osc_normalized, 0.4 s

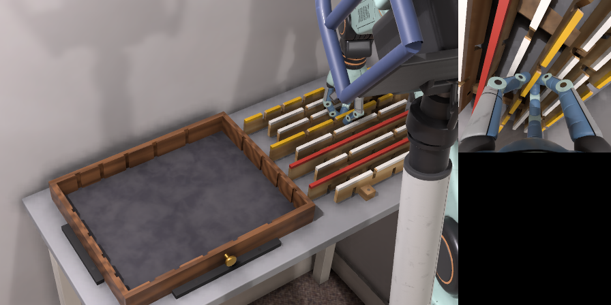R 497 -238 45, 0 0 -100, 100 -5 0, 5, tips 0 -16 147, 6 4 147, -6 4 147. Base. Camera -369 746 1137, 57 -44 -69, -58 -81 3

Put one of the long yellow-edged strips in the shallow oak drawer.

[-0.003, 0.000, 0.048, 0.000, 0.000, 0.000, 0.56, 0.000, 0.114, -0.079, -0.131, -0.073, -0.134, 0.131, -0.073, -0.134, 0.000, 0.000, 0.000]
